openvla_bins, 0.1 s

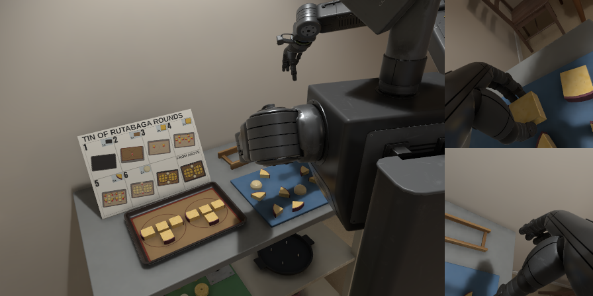R 221 -246 1070, 6 86 51, -13 -50 85, 81, tips 13 -10 103, 18 89 104, 3 90 105, -11 90 102, -24 88 86. L 398 71 1237, 6 86 51, -73 39 -57, 31, tips 12 -18 104, 20 -61 105, 5 -62 105, -8 -34 49, -18 -34 44. Base. Camera 781, -6 -86 -51

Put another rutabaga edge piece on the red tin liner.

128 128 128 128 128 128 255 128 128 128 128 128 128 128 128 128 128 128 128 128 128 128 110 131 123 129 128 128 52 128 128 128 128 128 128 128 128 128 128 128 128 128 128 128 128 128 128
